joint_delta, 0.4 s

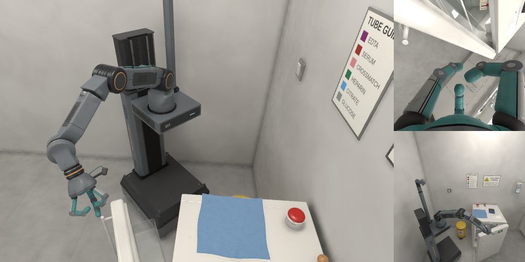R joints 64 60 60 28 63 -85, 494 -574 943, 61 4 -79, 74 -39 55, 9, tips 0 0 147, 16 9 108, -16 9 108. Torso joints 541. Camera 1100 -665 1713, -59 53 -62, 66 75 2

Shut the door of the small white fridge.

R496637386533476481500i501500500m499500500
